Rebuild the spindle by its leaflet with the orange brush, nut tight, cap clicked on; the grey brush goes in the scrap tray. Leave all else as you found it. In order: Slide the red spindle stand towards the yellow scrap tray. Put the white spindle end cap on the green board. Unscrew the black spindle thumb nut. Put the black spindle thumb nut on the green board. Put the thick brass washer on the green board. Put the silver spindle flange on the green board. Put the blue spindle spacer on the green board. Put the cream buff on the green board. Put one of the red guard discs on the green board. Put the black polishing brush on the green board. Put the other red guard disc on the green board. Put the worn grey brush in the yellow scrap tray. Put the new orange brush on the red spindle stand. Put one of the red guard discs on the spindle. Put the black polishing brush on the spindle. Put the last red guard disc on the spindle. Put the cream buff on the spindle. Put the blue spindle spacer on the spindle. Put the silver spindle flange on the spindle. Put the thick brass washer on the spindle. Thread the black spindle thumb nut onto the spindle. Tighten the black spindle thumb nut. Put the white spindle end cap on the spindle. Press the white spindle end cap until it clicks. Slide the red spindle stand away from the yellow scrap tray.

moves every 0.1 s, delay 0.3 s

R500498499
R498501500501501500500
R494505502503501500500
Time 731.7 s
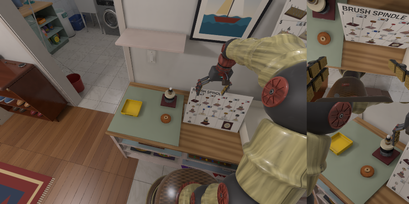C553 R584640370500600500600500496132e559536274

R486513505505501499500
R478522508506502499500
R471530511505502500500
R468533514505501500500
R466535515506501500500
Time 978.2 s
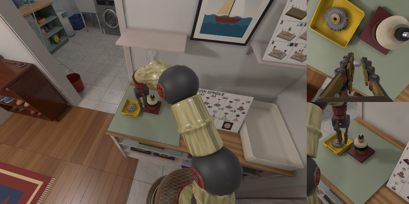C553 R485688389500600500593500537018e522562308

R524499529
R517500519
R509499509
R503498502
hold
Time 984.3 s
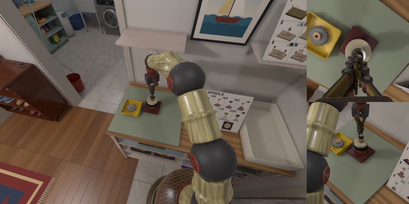C553 R500682408500600500593500537000e528567317

hold
hold
hold
hold
hold
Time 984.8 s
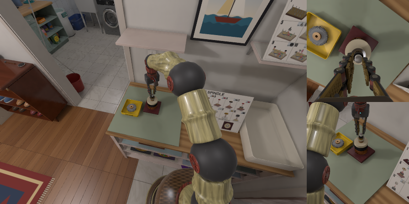C553 R500682408500600500593500537029e528567317

R501501499
R502505500
R503508500
R502507499
R501504498
hold
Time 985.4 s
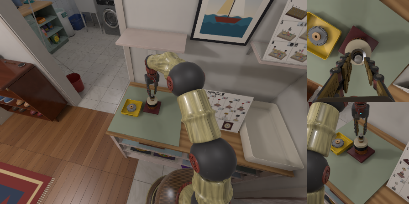C553 R500684408500600500593500537031e528568318

hold
R501498499
hold
hold
R501498499500500500480
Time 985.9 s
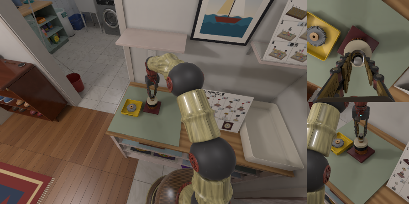C553 R500686408500600500593500537031e528569318

hold
hold
hold
hold
hold
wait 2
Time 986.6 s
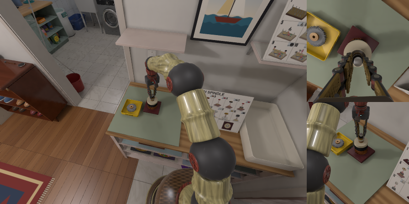C553 R500686408500600500593500537019e528569318

R501498498500500500492
R501497499
R501496499
hold
hold
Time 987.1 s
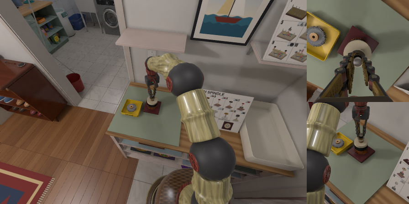C553 R500686408500600500593500537018e527569318

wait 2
R501495498501500500540
R501495498501500500540
R501495499500500500540
R501495499500500500540
R501496499500500500540
R501500498500500500540
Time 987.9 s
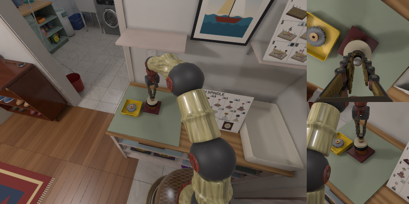C553 R500686408500600500593500537018e528569317

R501500499500500500540
R501499499500500500540
R502498498500500500540
R502498498500500500540
R501498498500500500537
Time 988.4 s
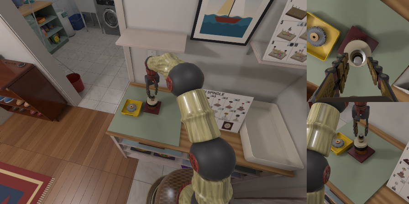C553 R500685408500600500593500537053e528569318

hold
hold
hold
hold
hold
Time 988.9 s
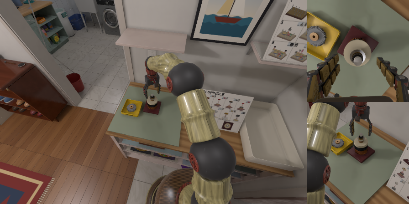C553 R500685408500600500593500537098e527569318

R501499499
R501501499
R501505499503503501500
R501509498506509503500
R501512498509513503500
R501515498510514503500
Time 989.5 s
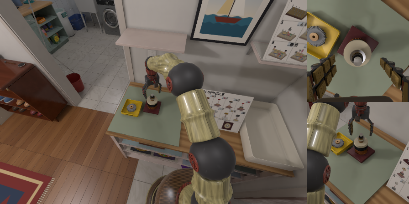C553 R500686408500600500593500536103e528569318

R500517498511513502500
R501518499511513501500
R501517499511514501500
R501517499511514501500
R501516498510513500500
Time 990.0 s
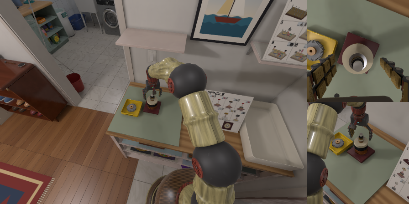C553 R500695408498598517599500513103e527567313

R501514498510513499500
R500510498508511500500
R500506498505505500500
R501502499
hold
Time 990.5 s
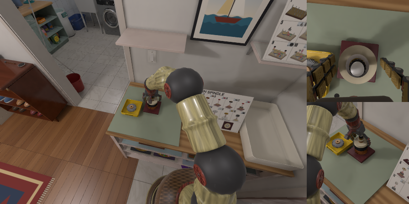C553 R500704408505594535599500487103e524570311

hold
hold
hold
R501498499500500500466
R501498499
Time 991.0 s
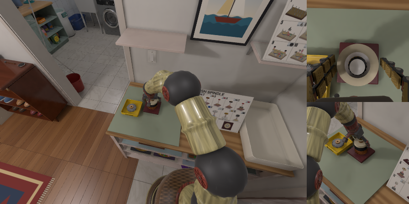C553 R500706408506593537599500485103e524570311

hold
hold
hold
hold
hold
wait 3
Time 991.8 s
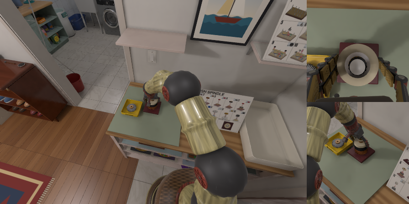C553 R500706408506593537599500485085e524570311

hold
hold
R501495499
R501490499
R502486499
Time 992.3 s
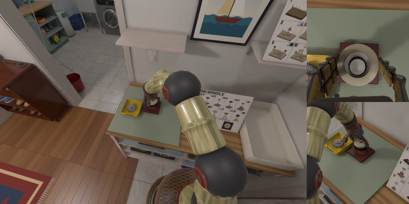C553 R500706408506593537599500485084e524570311

R502482499
R501480499
hold
hold
R499478499
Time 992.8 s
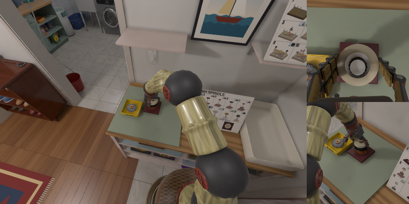C554 R501705406506593536599500485084e525568308

hold
hold
hold
hold
hold
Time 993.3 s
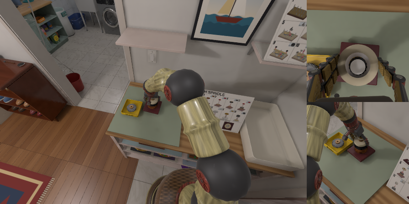C554 R501701407505593537599500485083e526567307

hold
hold
R506489499
R512490502
R521490507
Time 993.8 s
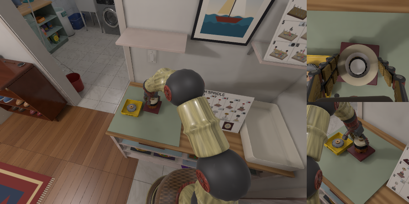C554 R501701407506593537599500485083e526567306

R529491511
R532488513
R534489512
R534490511
R533490511
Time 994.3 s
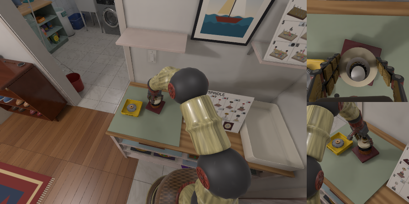C554 R511701411505593537599500485080e531567309

R533490512
R533489513
R532490512
R529491509
R519495506
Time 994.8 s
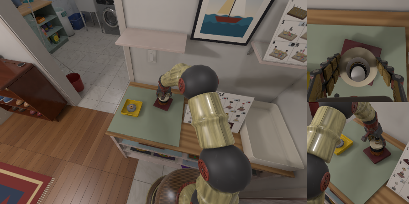C554 R528701419505593537599500485080e539568314

R510501502
R503504497
R502506494
hold
R502504490
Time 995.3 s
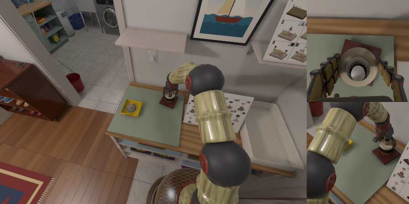C554 R538703425505593537599501485080e543571317

R502503490
hold
R502510492498500500532
R501506495
R501501497
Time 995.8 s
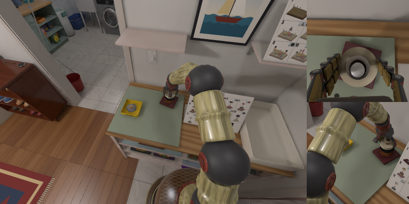C554 R538703425505592538599500485080e543571318

R500500498
hold
hold
hold
hold
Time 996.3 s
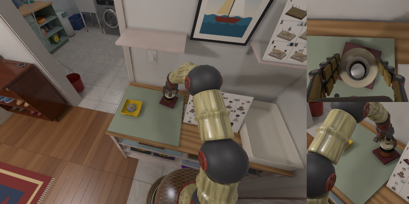C553 R538703428505592538599500485088e542572320

R501500496
R500499490
R499497481
R496495466
R494493454
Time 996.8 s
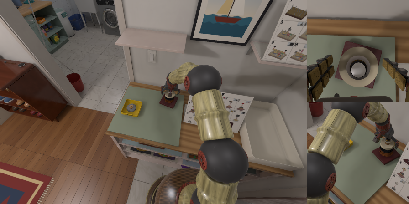C553 R538704426505593537599500485112e542572319

R495487447
R497482446
R500476448
R503472450
R504469453
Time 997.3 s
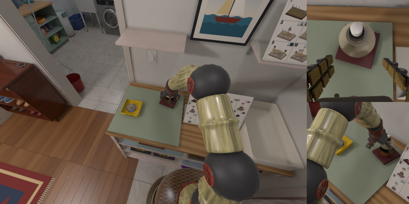C553 R535700405505592538599500486112e542560304

R504471457
R503478468
R502486480
R501493492499501500500
R501497498
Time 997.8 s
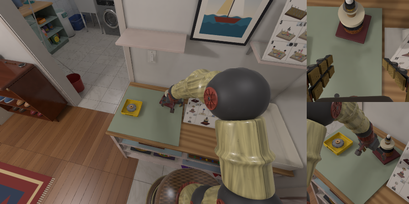C553 R536686381505592538599500486112e544547282

hold
hold
hold
hold
hold
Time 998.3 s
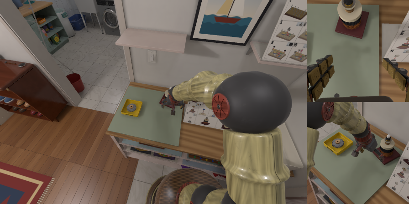C553 R536684378506593537599500485112e544546280

hold
hold
hold
hold
hold
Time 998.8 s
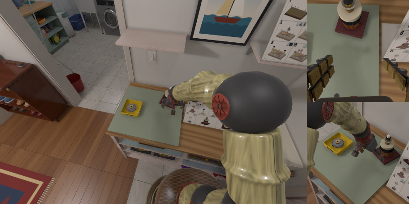C553 R536684378506593537599500485112e544546280

hold
hold
hold
hold
hold
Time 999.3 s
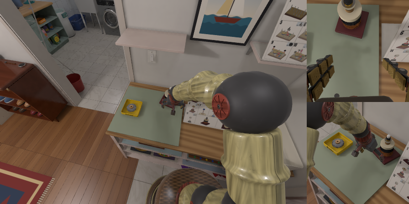C553 R536684378506593537599500485112e544546280

done
